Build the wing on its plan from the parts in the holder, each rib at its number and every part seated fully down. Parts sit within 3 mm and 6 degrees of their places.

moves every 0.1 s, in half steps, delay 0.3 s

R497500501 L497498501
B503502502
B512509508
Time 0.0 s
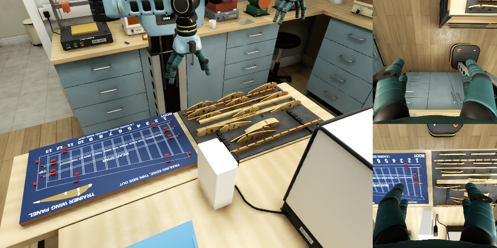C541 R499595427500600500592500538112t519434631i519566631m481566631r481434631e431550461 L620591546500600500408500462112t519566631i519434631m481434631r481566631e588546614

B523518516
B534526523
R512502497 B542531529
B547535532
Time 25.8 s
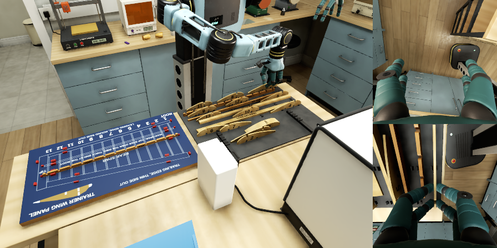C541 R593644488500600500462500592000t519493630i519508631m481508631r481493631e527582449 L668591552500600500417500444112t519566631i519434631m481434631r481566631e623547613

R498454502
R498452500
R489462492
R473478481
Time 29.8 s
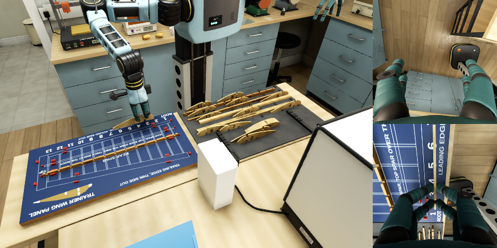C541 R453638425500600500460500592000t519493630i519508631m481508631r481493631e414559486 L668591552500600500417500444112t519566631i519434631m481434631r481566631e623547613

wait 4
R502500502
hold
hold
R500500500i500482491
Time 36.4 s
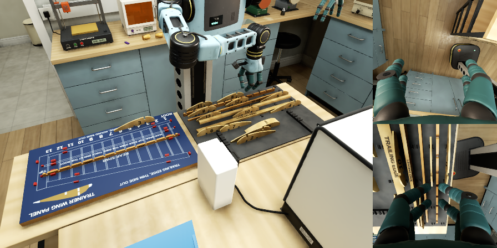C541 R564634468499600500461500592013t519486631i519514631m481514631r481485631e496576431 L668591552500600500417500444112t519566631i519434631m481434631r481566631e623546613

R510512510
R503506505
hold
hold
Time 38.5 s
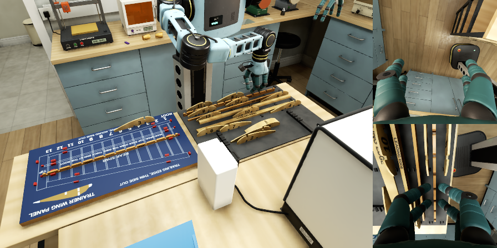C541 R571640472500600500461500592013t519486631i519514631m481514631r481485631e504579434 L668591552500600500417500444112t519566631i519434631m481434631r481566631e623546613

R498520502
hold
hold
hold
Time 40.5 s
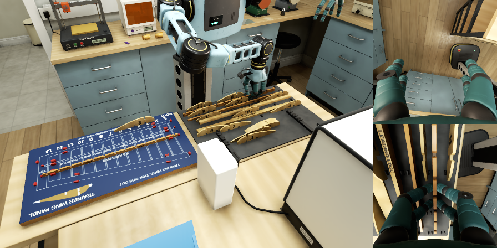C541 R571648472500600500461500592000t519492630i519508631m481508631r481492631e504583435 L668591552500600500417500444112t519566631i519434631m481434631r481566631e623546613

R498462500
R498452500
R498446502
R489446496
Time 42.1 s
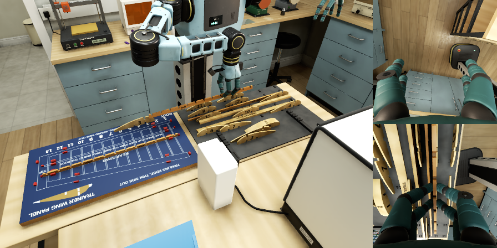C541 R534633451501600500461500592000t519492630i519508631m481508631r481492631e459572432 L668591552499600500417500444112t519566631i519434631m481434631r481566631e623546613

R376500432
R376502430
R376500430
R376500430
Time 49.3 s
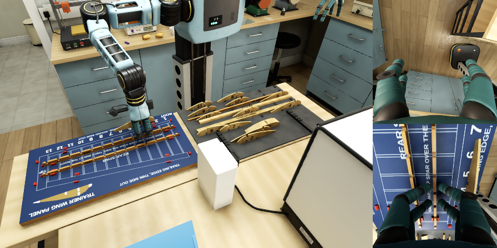C541 R457640406499600500462500593012t519486631i519514631m481514631r481486631e419561468 L668591552500600500417500444112t519566631i519434631m481434631r481566631e623547613

R492492545
R491498563
R490498569
R493500566e484490556
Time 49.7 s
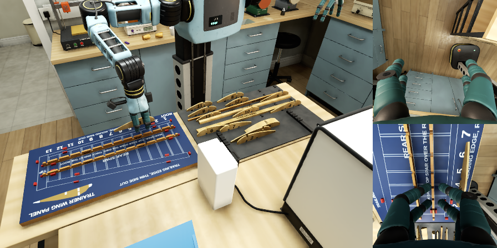C541 R456635410500600500461500592012t519486631i519514631m481514631r481486631e417560473 L668591552500600500417500444112t519566631i519434631m481434631r481566631e623547613

R493500556502498498500
R495500544
R495500530
R497500520
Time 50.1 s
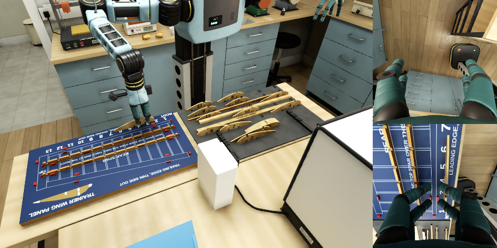C541 R455634420500600499461501592012t519486631i519514631m481514631r481486631e415558480 L668591552500600500417500444112t519566631i519434631m481434631r481566631e623547613

R498500512
hold
hold
hold
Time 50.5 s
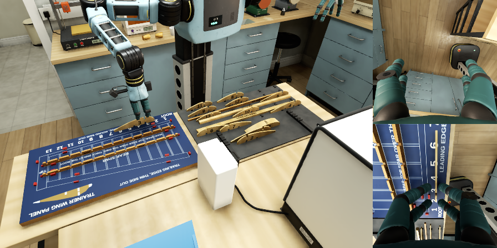C541 R454634425500600500460500592012t519486631i519514631m481514631r481486631e414557485 L668591552500600500417500444112t519566631i519434631m481434631r481566631e623547613

hold
R498508502
R498518502500502500500
R498528502
R500530500
R500528500
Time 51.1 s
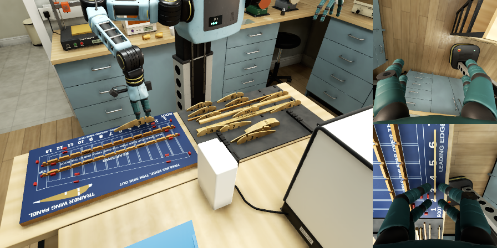C541 R454635425500600500460500592012t519486631i519514631m481514631r481486631e414556486 L668591552500600500417500444112t519566631i519434631m481434631r481566631e623547613

R500522500
hold
R500506502
hold
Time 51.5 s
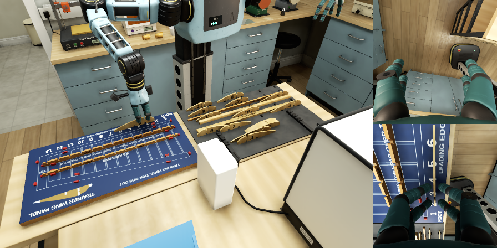C541 R454640425500600500461500592012t519486631i519514631m481514631r481486631e414557484 L668591552500600500417500444112t519566631i519434631m481434631r481566631e623547613

hold
hold
Rt500504500i500496500m500496500r500504500
hold
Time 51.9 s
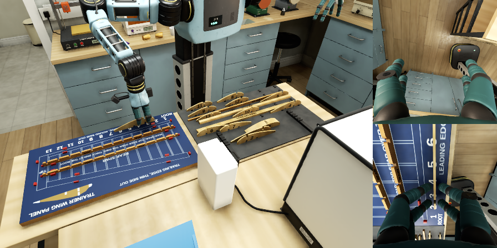C541 R454641425500600500461500592012t519486631i519514631m481514631r481486631e414557483 L668591552500600500417500444112t519566631i519434631m481434631r481566631e623547613

Ri500496500m500496500
Rt500504500i500496500m500496500r500504500
Rt500504500i500496500m500496500r500504500
Ri500496500m500496500
Rt500501499i500497499m500497499r500502499
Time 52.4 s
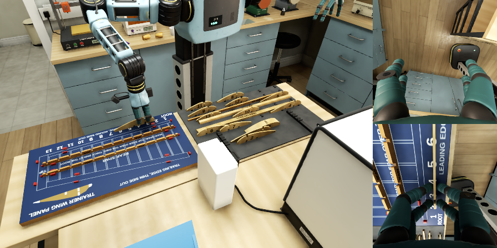C541 R454641425500600500461500592005t519490631i519511631m481510631r481489631e414557483 L668591552500600500417500444112t519566631i519434631m481434631r481566631e623547613

Rt500505497i500490495m500490495r500509495
Rt500510494i500484491m500484491r500516491
Rt500512494i500482490m500482490r500518490
Rt500511495i500483491m500483491r500517491
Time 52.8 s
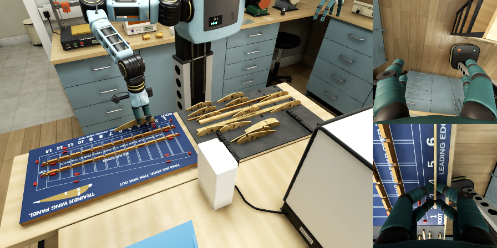C541 R454641425500600500461500592001t519492631i519509631m481509631r481491631e414557483 L668591552500600500417500444112t519566631i519434631m481434631r481566631e623547613

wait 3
R498494500
R498486502
R500474502
R500462502
R500464498500494500500e498504510
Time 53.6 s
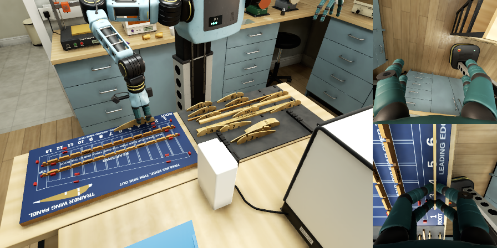C541 R454641425500600500461500592000t519493630i519507630m481507630r481492630e414557483 L668591552500600500417500444112t519566631i519434631m481434631r481566631e623547613

R503476496500484500500
R506490491500472500500
R508498487500462500500
R509500485500456500500
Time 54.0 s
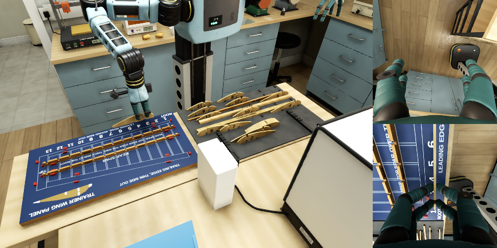C541 R454636425500600500461500592000t519493630i519507630m481507630r481492630e414556485 L668591552500600500417500444112t519566631i519434631m481434631r481566631e623547613

R511500484500454500500
R511498482500452500500
R513498482498452500500
R511500482498454500500
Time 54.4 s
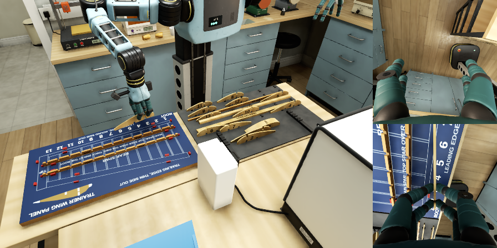C541 R456635423500600500441500580000t519493630i519507630m481507630r481492630e414557483 L668591552500600500417500444112t519566631i519434631m481434631r481566631e623547613

R511500482498454500500
R512500480500454500500
R514500480500452500500e506514475
R514500480500454500500
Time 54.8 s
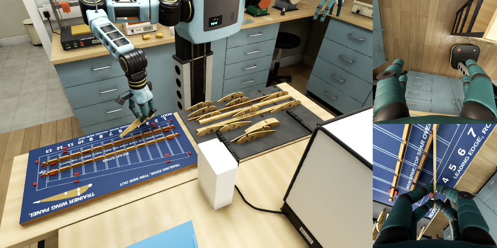C541 R458635420500600500423500563000t519493630i519507630m481507630r481492630e415557480 L668591552500600500417500444112t519566631i519434631m481434631r481566631e623547613

R513498482498454500500
R511498482498454500500
R511498482498452500500
R511500482500452500500
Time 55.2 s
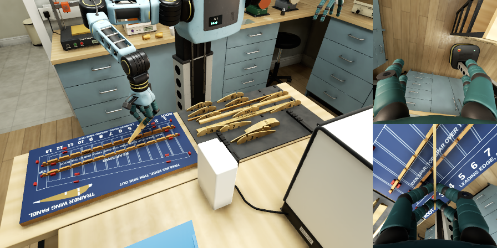C541 R460635416500600500407500536000t519493630i519507630m481507630r481492630e416559475 L668591552500600500417500444112t519566631i519434631m481434631r481566631e623546613

R513500482500454500500
R511500482500454500500
R511500484498454500500
R509498485498454500500
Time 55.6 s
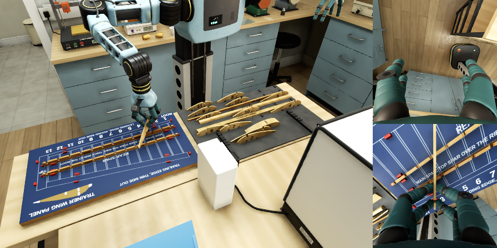C541 R462635413500600500401500512000t519493630i519507630m481507630r481492630e417560472 L668591552500600500417500444112t519566631i519434631m481434631r481566631e623546613

R508498487498454500500
R506502491500458500500
R505508493500464500500
R503510496500476500500
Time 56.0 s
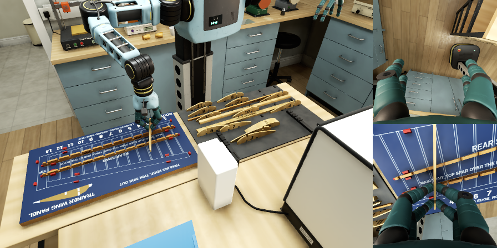C541 R464635410500600500401500485000t519493630i519507630m481507630r481492630e419560469 L668591552500600500417500444112t519566631i519434631m481434631r481566631e623546613

R502508498500486500500
R500504498
R500502500
hold
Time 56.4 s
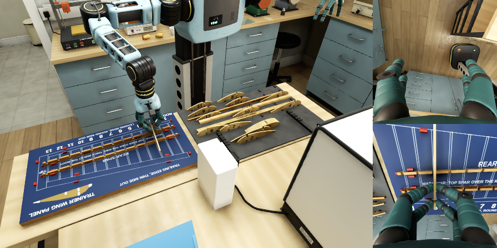C541 R465636408500600500407500463000t519493630i519507630m481507630r481492630e420561466 L668591552500600500417500444112t519566631i519434631m481434631r481566631e623546613

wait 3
R498502502
R498506502
R498510502
R500510502
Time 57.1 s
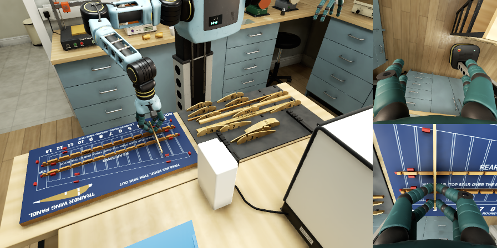C541 R466636408500600500408500461000t519493630i519507630m481507630r481492630e420561466 L668591552500600500417500444112t519566631i519434631m481434631r481566631e623546613

R500512502
R500512502
R500512502
R500512502
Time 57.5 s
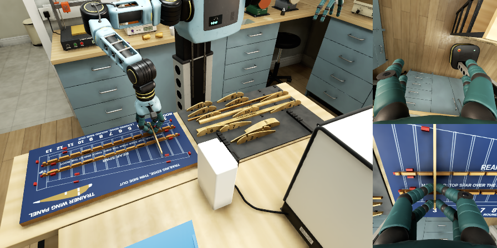C541 R465638408500600500408500461000t519493630i519507630m481507630r481492630e420561466 L668591552500600500417500444112t519566631i519434631m481434631r481566631e623546613

R500512502
R498512502
R498510502
hold
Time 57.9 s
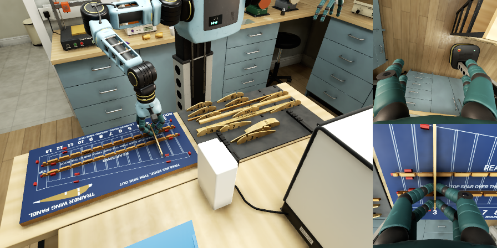C541 R465640408500600500408500461000t519493630i519507630m481507630r481492630e420561465 L668591552500600500417500444112t519566631i519434631m481434631r481566631e623546613

hold
R500502500
hold
hold
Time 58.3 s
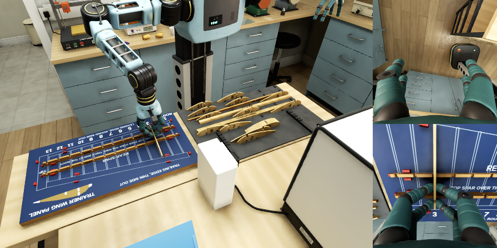C541 R465642408500600500408500461000t519493630i519507630m481507630r481492630e421561465 L668591552500600500417500444112t519566631i519434631m481434631r481566631e623546613

R498500500
hold
hold
hold
hold
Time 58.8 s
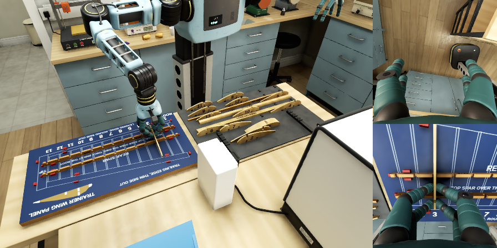C541 R465642408500600500408500461000t519493630i519507630m481507630r481492630e421561465 L668591552500600500417500444112t519566631i519434631m481434631r481566631e623546613

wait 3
Rt500509496i500484492r500516492
Rt500504498i500492496m500492496r500508496
Rt500499500i500501500m500501500r500499500
Rt500498500i500503500m500503500r500498500
Rt500497500i500503500m500503500r500497500
hold
hold
Rt500499500i500502500m500503500r500499500
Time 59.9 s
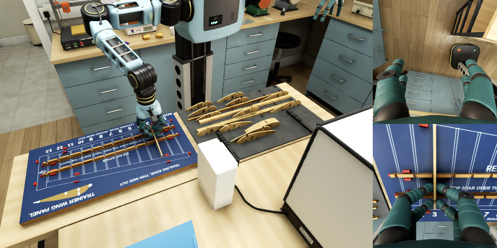C541 R465642408500600500408500461003t519491630i519510630m481509630r481490630e421561465 L668591552500600500417500444112t519566631i519434631m481434631r481566631e623546613

R500498502t500498501r500498501
R500496502i500502501m500503501
R500492502t500498501i500502501
R500482502
R500472502r500499500
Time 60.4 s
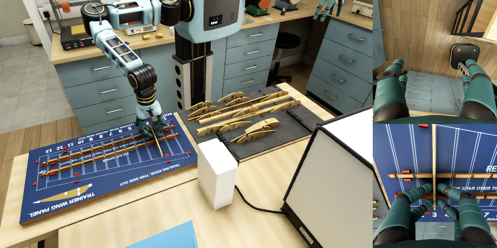C541 R465642408500600500408500461008t519488630i519512630m481512630r481488630e421561465 L668591552500600500417500444112t519566631i519434631m481434631r481566631e623546613

R500466502
R500464502
R511472506500506500500
R529484511500516500500
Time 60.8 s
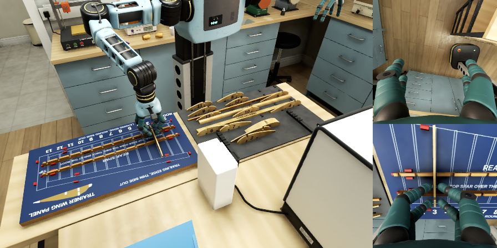C541 R465639408500600500408500461011t519487631i519513631m481514631r481487631e420561465 L668591552500600500417500444112t519566631i519434631m481434631r481566631e623546613

R555494520500526500500
R581498526500534500500
R602500532500538500500
R615500538500540500500
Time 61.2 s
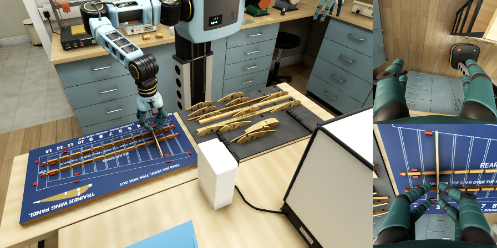C541 R468634409500600500406500466011t519487631i519513631m481514631r481486631e420560466 L668591552500600500417500444112t519566631i519434631m481434631r481566631e623546613

R623500541500540500500
R627498542500540498500
R627498542500540498500
R627500542500540498500
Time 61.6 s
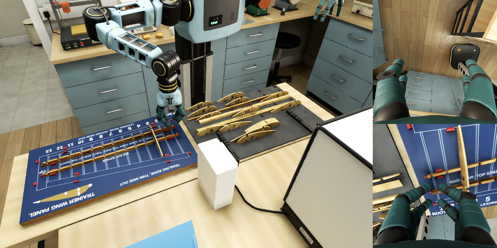C541 R486634414499600500401499487011t519487631i519513631m481514631r481486631e424563459 L668591552500600500417500444112t519566631i519434631m481434631r481566631e623546613

R625500542500540498500e581526431
R625500540500540498500e593524433
R625498540500540498500e600522438
R627498542500542500500e609526444
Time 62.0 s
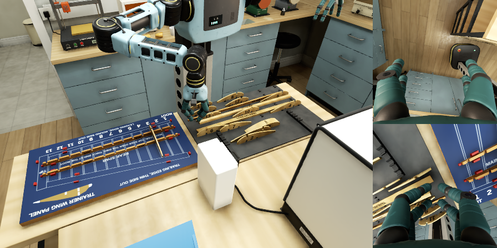C541 R508634421500600500401500511011t519487631i519513631m481514631r481486631e434568447 L668591552500600500417500444112t519566631i519434631m481434631r481566631e623546613

R625498542500542500500e614524452
R625498542500540498500e620522462
R625498542500540498500e620520472
R625500542498540498500e627516481
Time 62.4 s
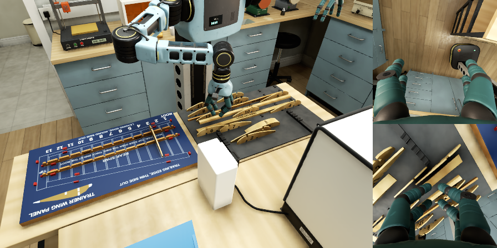C541 R530634428499600500406499534011t519487631i519513631m481514631r481486631e452572436 L668591552500600500417500444112t519566631i519434631m481434631r481566631e623546613

R625500542498540498500
R625500542498540498500
R625498540500540498500
R625498540500542498500
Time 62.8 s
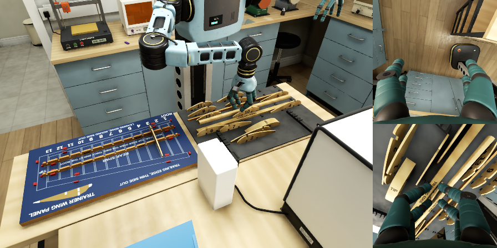C541 R555634435499600500419499558011t519487631i519513631m481514631r481486631e479576430 L668591552500600500417500444112t519566631i519434631m481434631r481566631e623546613

R625498540500542498500
R625498540498540498500
R619498539498540498500
R610498535498540498500
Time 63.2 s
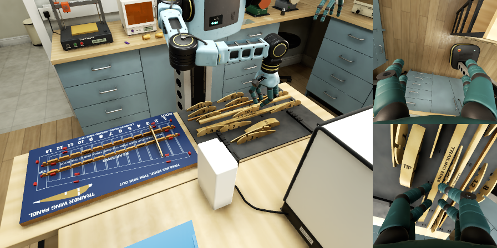C541 R574634442499600500433499574011t519487631i519513631m481514631r481486631e495578431 L668591552500600500417500444112t519566631i519434631m481434631r481566631e623546613

R596500531498536498500
R583500526498530498500
R566506519499520496500
R550514515
